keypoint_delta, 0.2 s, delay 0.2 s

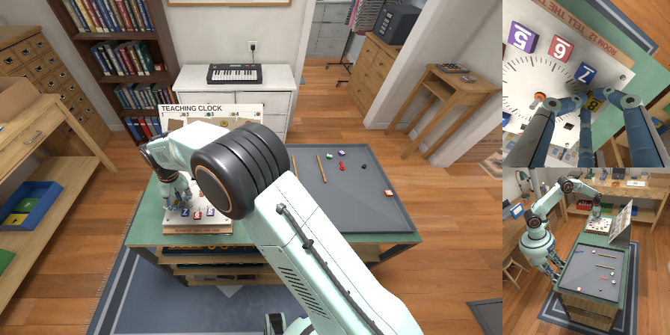R -257 623 360, -5 100 -2, -100 -5 -4, 16, tips 0 -6 145, 19 10 146, -19 9 146. Base. Head 0 50. Camera 702, 0 77 64, 100 0 0

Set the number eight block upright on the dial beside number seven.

R502505501480498500510499501t500504498i489495495m511496496 E500500
